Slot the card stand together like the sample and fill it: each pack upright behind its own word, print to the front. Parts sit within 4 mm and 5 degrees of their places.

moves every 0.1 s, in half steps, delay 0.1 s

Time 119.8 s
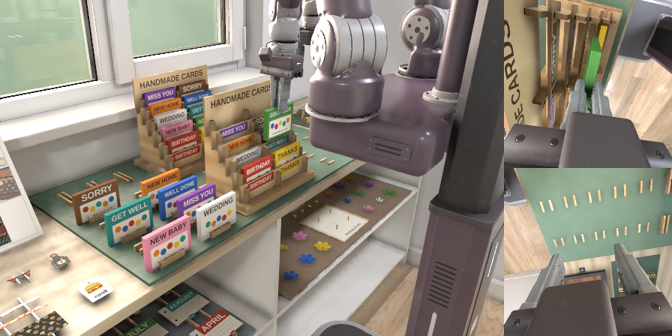C525 R547574579499600501424499565070e579467541 L522583517497600497576500435011e532467481

L506512508
L501504501
hold
hold
L499518499
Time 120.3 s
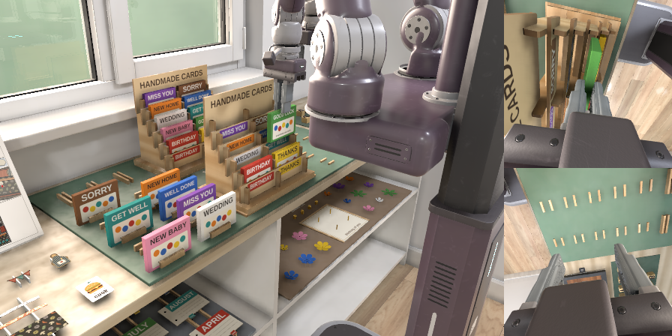C525 R547574579499600501424499565070e579467541 L523585520498600498576500435011e533469485

L497538500501500501500
L497552500
L499556499
L500550497
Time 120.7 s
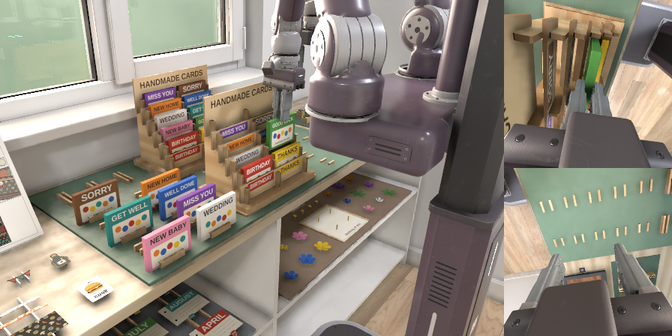C525 R547574579499600501424499565070e579467541 L523592520497600498576501435011e532473490

L501538496
L501528496
L501520499
L500510497
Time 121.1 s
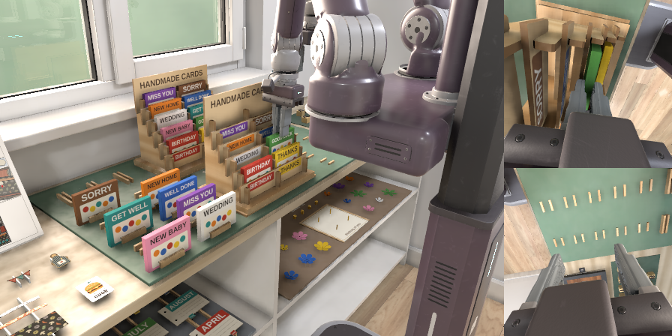C525 R547574579499600501424499565070e579467541 L523602520497600498576501435011e531480495

L500502497
hold
hold
L501498499500500500510
L501498499500500500509
